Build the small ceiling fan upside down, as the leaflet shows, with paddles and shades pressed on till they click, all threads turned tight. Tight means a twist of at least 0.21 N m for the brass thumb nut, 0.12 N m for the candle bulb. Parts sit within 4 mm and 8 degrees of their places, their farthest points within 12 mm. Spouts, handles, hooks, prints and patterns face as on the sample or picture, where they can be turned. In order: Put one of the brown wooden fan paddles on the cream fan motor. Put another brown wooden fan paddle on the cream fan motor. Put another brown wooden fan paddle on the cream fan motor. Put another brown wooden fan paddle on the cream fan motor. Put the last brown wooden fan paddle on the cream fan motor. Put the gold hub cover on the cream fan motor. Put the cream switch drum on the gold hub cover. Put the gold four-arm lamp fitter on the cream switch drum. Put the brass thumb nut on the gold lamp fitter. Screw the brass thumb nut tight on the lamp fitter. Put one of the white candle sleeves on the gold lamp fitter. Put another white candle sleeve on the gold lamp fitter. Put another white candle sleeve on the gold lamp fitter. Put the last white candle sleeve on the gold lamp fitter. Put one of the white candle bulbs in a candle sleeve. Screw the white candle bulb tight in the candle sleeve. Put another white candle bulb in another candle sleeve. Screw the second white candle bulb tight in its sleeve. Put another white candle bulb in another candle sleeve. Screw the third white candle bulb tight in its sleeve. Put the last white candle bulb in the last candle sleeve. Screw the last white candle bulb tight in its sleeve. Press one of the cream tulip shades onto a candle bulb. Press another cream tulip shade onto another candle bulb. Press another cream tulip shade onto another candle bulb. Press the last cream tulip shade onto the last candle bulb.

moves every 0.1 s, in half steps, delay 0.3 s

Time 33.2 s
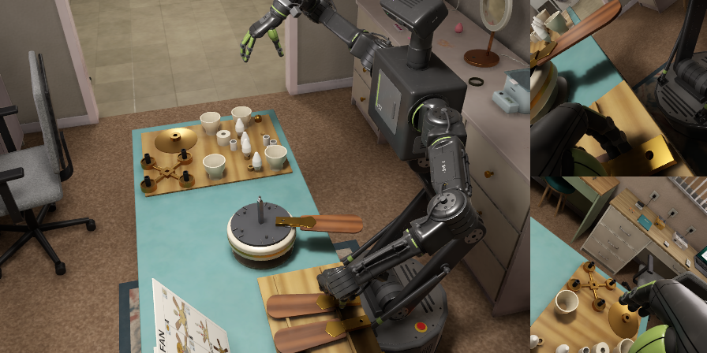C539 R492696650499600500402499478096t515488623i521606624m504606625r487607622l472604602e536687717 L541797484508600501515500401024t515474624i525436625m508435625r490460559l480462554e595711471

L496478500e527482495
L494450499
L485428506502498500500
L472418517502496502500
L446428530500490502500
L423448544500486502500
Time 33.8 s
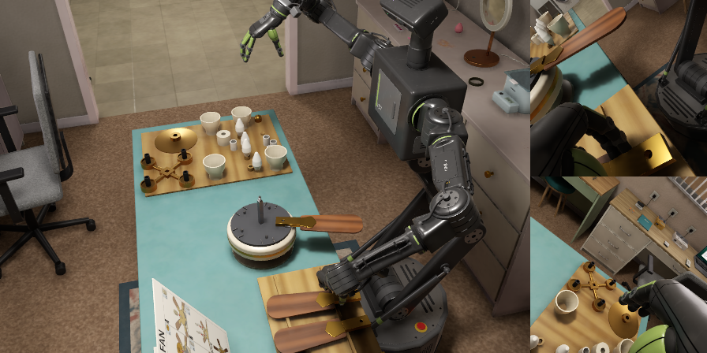C539 R492696649499600500402499478096t515488623i521606624m504606625r487607622l472604602e536686717 L541791484508600501515500401024t515474624i525436625m508435625r490460559l480462554e597708471

L410466550500484502500e465482506
L408476552500484504500e461482508
L409486554498484504500e463486510
L407490554498482504500e456490513
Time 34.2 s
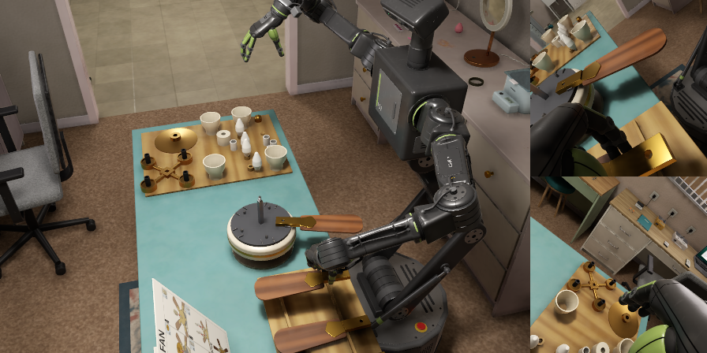C539 R492696650499600500402499478096t515488623i521606624m504606625r487607622l472604602e536686717 L528775492506600502523501403024t515474624i525436625m508435625r490460559l480462554e592704472

L408492552500482504500e452490517
L407496554500482504500e451488521
L407498554500484504500
L407498554498484504500
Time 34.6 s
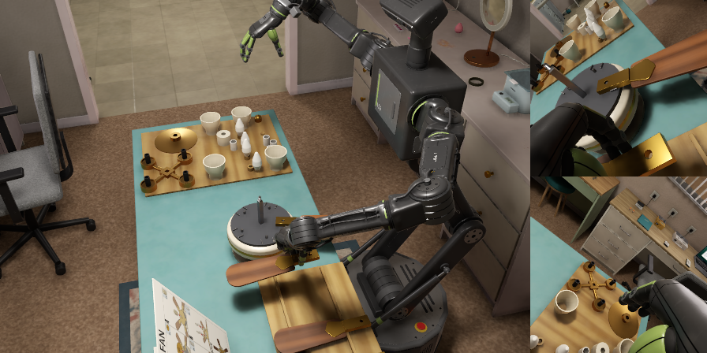C539 R492697650499600500402499478096t515488623i521606624m504606625r487607622l472604602e536686717 L511772502504600501534500406024t515474624i525436625m508435625r490460559l480462554e581702475

L405496554497482506500
L408496552497482506500
L410498550498484504500e451488541
L416498547498484504500e449488543
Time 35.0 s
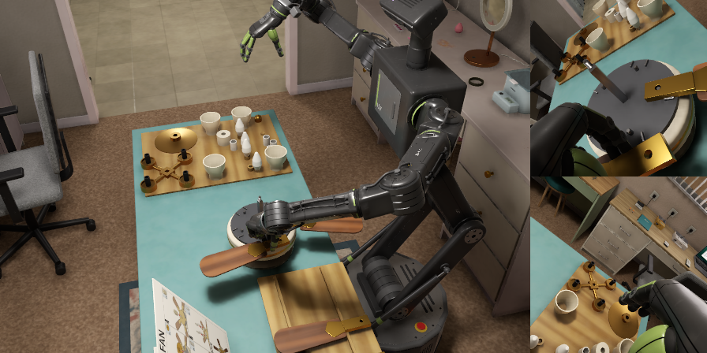C539 R492696650499600500402499478096t515488623i521606624m504606625r487607622l472604602e536687717 L491771514503600501546500411024t515474624i525436625m508435625r490460559l480462554e566702482

L432498535498488504500e466490532
L453500521500492502500e484492518
L475502507500496502500
L490504501
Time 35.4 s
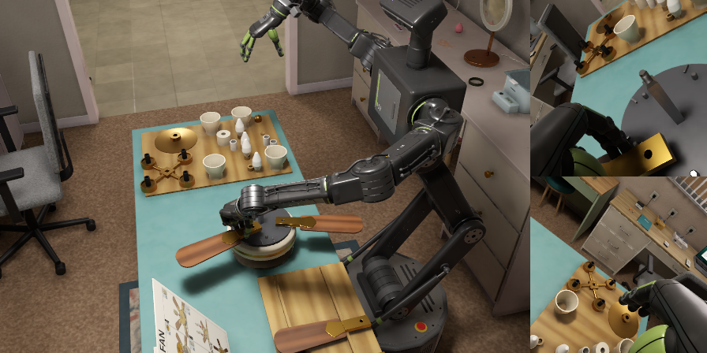C539 R492696650499600500402499478096t515488623i521606624m504606625r487607622l472604602e536686717 L471769527500600500557500418024t515474624i525436625m508435625r490460559l480462554e550702496

hold
hold
hold
hold
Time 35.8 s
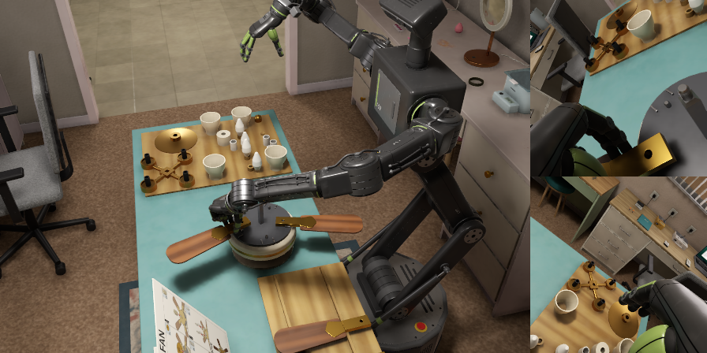C539 R492696650499600500402499478096t515488623i521606624m504606625r487607622l472604602e536686717 L467769529499600500560500420024t515474624i525436625m508435625r490460559l480462554e548703498

L496508498495500506500
L496512498493500509500
L494514495493502509500
L494514497493502509500
L494516497
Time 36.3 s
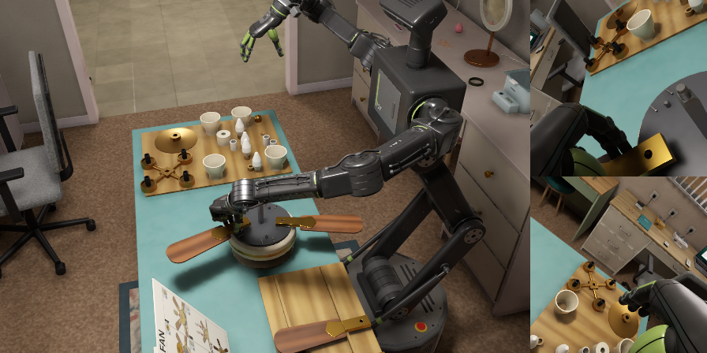C539 R492696650499600500402499478096t515488623i521606624m504606625r487607622l472604602e536686717 L467770529497600498559500420024t515474624i525436625m508435625r490460559l480462554e549702497

L494516497
L494512497
hold
hold
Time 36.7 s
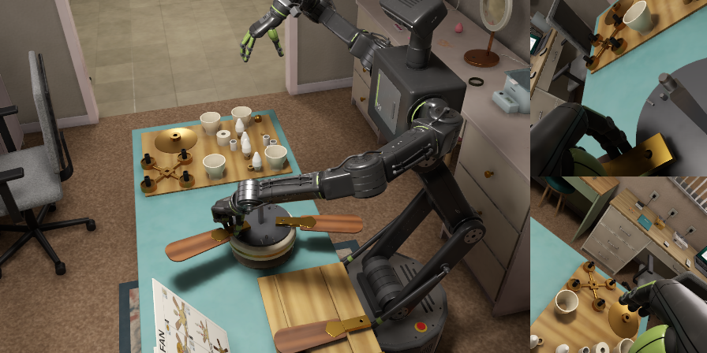C539 R492696650499600500402499478096t515488623i521606624m504606625r487607622l472604602e536686717 L467772529492599494559500419024t515474624i525436625m508435625r490460559l480462554e550702496

hold
L494506495500500498500
L494508495502500498500
L494510495504500498500
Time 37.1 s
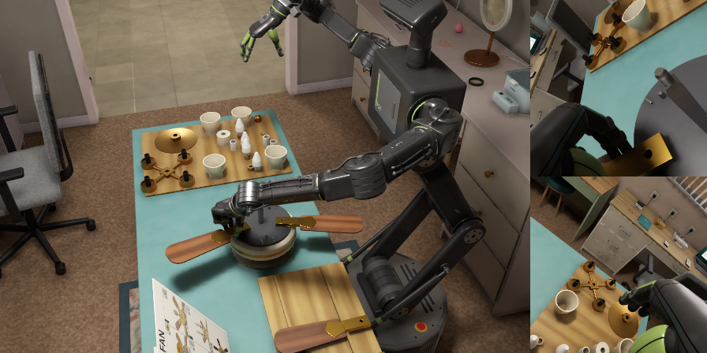C539 R492696650499600500402499478096t515488623i521606624m504606625r487607622l472604602e536686717 L467774529492599494559500419024t515474624i525436625m508435625r490460559l480462554e549703496

L494508495504500498500
L492508497504500498500
L494508497504500496500
L494510495504500496500
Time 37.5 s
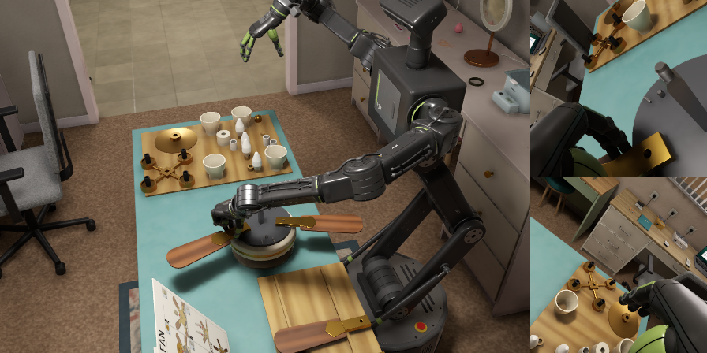C539 R492697650499600500402499478096t515488623i521606624m504606625r487607622l472604602e536686717 L467775529493600496559501419024t515474624i525436625m508435625r490460559l480462554e549705497

L492508495504500498500
hold
hold
hold
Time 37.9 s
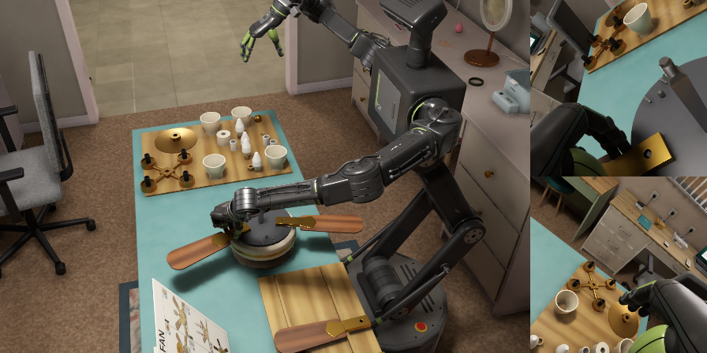C539 R492696650499600500402499478096t515488623i521606624m504606625r487607622l472604602e536686717 L467775529496600500559503419023t515474624i525436625m508435625r490460559l480462554e548707497

Lt503477493i498512497m499511496
Lt499500500i500501500m500501500
L494504495t500502500i500498500m500498500
L496502496t500504500i500496500m500496500
L499486494500502498500t500508499i500489499m500490499r500500502l500500501
L507472493t500511500i499486499m499488499r500500503l500500502
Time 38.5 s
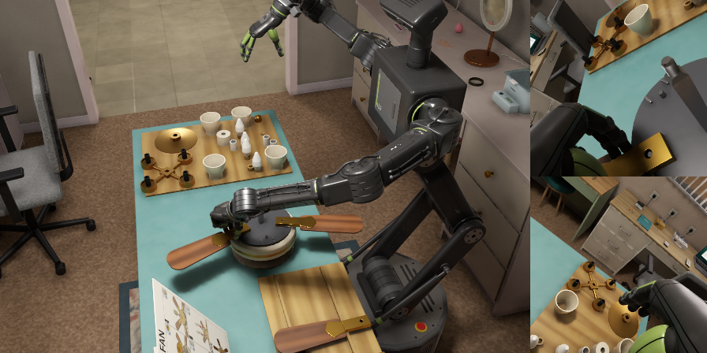C539 R492696650499600500402499478096t515488623i521606624m504606625r487607622l472604602e536686717 L466775529496600500559503419026t515476624i526435626m509434626r490460559l480462554e548707498

L526480485500506496500t500507500i498491500m498492500r500500504l500499504e532466467
L543498477501510492500t500502500m498497500r500499503e536474464
L534510480501510494500t500499500r499499504l500499503
L517518488500506496500i500501500r500500502
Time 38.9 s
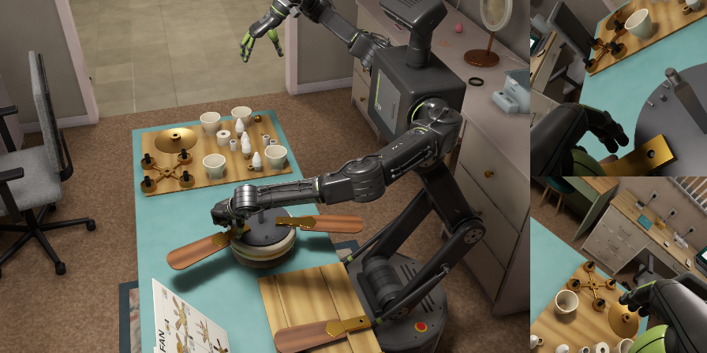C539 R492697650499600500402499478096t515488623i521606624m504606625r487607622l472604602e536686717 L468771528496600500558502419048t515485624i525422625m508422625r491460561l479462555e549705496

L502520496r500500502
L496524498r500500501
L496526498
L496534496
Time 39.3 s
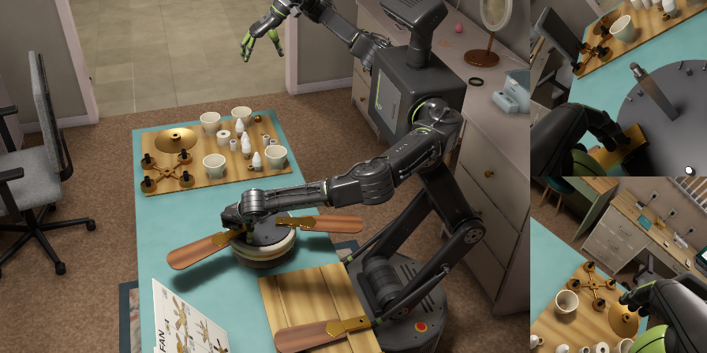C539 R492696650499600500402499478096t515488623i521606624m504606625r487607622l472604602e536686717 L476773525500600501553501415049t515485624i524421625m507421625r490460565l479461559e553704492

L497540494m500499501
L497544494i500497501
L497544492
Li500495502m500497502
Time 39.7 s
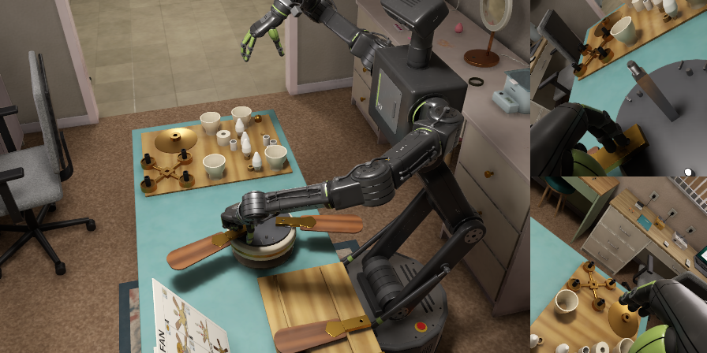C539 R493696650499600500402499478096t515488623i521606624m504606625r487607622l472604602e536686717 L475774525498600503553504415046t515485624i524424624m506423624r490460566l479461559e553706492

Lm500496502
L499544492i500493501m500495502
Li500493501
L499540492t500501500i499491501m499493502
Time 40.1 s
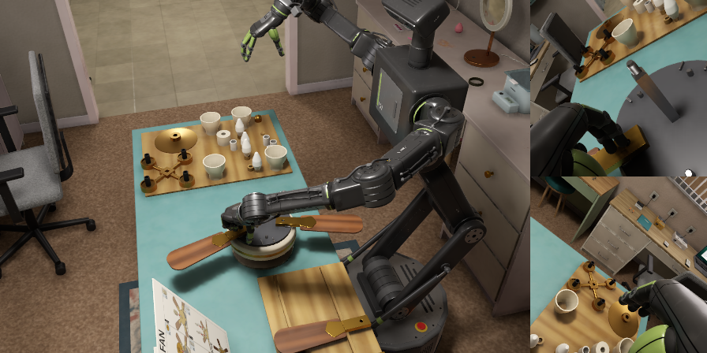C539 R492696650499600500402499478096t515488623i521606624m504606625r487607622l472604602e536686717 L475774525498600504553505415045t515485624i524425625m507424624r490460566l479461559e553707492

L499518492i499490502m499493503
L501494488m499493503
L521472472494504495500i500492501m500494502e538454468
L546456453496506496500i501502499m500497500
L567468439498508496500i501505499m501503498
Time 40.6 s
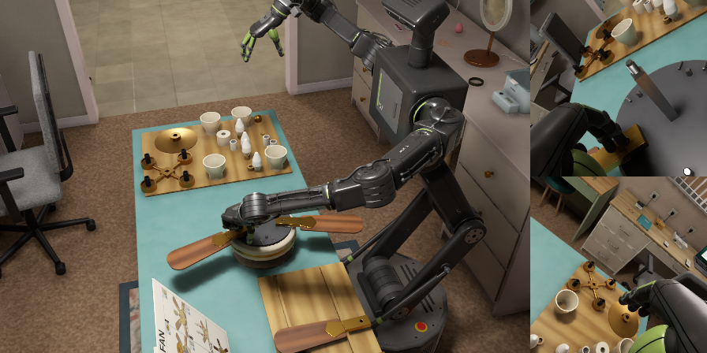C539 R492697650499600500402499478096t515488623i521606624m504606625r487607622l472604602e536687717 L476773525499600503553503415051t515485624i523419626m506421626r490460566l479461559e554706492

L578496430500510498500i500505499
L579514426500510498500m500503499
L575522428500510496500m500502500e579500459
L573528428500512496500m500501500e572500466
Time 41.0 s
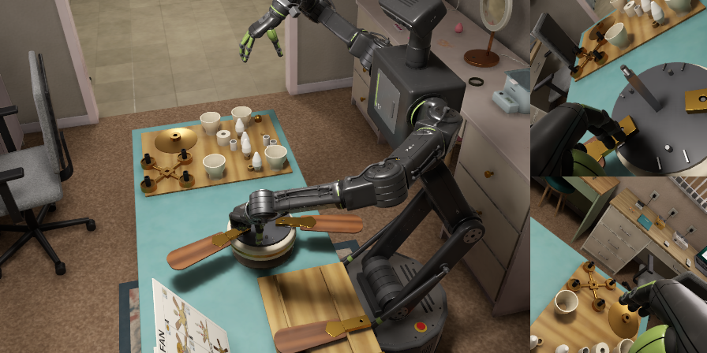C539 R492697650499600500402499478096t515488623i521606624m504606625r487607622l472604602e536686717 L485767516501600501550500413053t515486624i524418626m506417626r490460566l479461559e562700485

L572530430502510496500
L574532430502510496500
L577532428500510496500
L574534430500510496500
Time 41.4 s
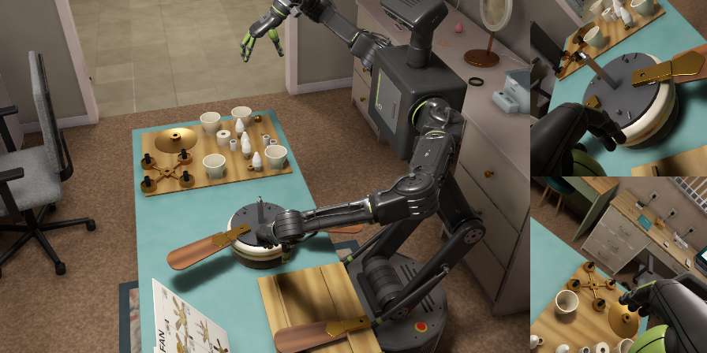C539 R492696650499600500402499478096t515488623i521606624m504606625r487607622l472604602e536686717 L504771499502600502541500409051t515486624i523420625m506421625r490460566l479461559e580703476

L572534430500510496500
L572534432500510496500
Re509502507 L574534432500510498500e553502490
L572532432500510498500
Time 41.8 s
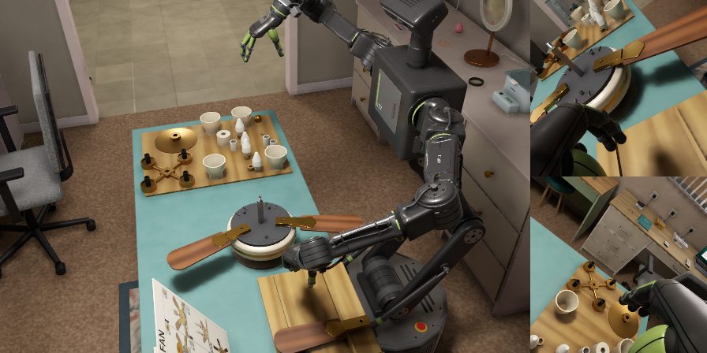C539 R492696650499600500402499478096t515488623i521606624m504606625r487607622l472604602e536686717 L522777484505600502535501406051t515486624i523420625m506421625r490460566l479461559e591706472

L565528437500510496500
L550524453500508496500
L532518469
L514510483
